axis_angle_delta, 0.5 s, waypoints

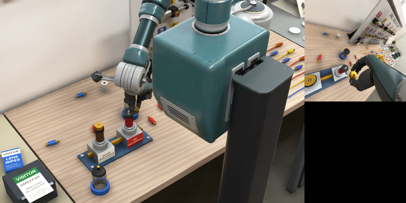R 371 -68 177, -1 0 -100, 56 -83 0, 18, tips 15 29 124, 24 61 125, 6 62 125, -10 43 56, -22 42 51. Base. Camera -480 708 1136, 55 -55 -63, -71 -71 1

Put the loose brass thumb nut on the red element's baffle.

position: 3.3 -0.7 -1.0; rotation: 0.00 0.01 1.00 29.7; gripper: 0.3; thumb: 0.1 1.1 -0.4; index: -0.1 -0.7 -0.2; middle: 0.0 -0.5 -0.2; ring: 0.0 0.0 0.0; little: 0.1 -0.2 0.2
base: 0.0 0.0 0.0
